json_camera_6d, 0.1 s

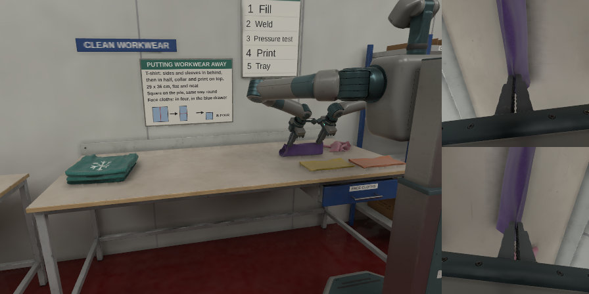R 619 -32 1704, -10 67 74, -18 -74 65, 5. L 426 -19 1665, -10 67 74, 18 74 -65, 5. Base. Camera 1285, -2 -97 -24
{"right": {"position": [0.619, -0.032, 1.704], "rotation": [-0.978, 0.071, -0.198, -0.185, -0.740, 0.647], "gripper": 0.005}, "left": {"position": [0.426, -0.019, 1.665], "rotation": [0.977, -0.067, 0.200, 0.183, 0.740, -0.647], "gripper": 0.005}, "base": [0.000, 0.000, 0.000]}

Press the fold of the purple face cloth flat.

{"right": {"position": [0.625, -0.007, 1.684], "rotation": [-0.978, 0.072, -0.197, -0.178, -0.782, 0.598], "gripper": 0.005}, "left": {"position": [0.432, 0.007, 1.644], "rotation": [0.977, -0.068, 0.201, 0.177, 0.785, -0.594], "gripper": 0.005}, "base": [0.000, 0.000, 0.000]}
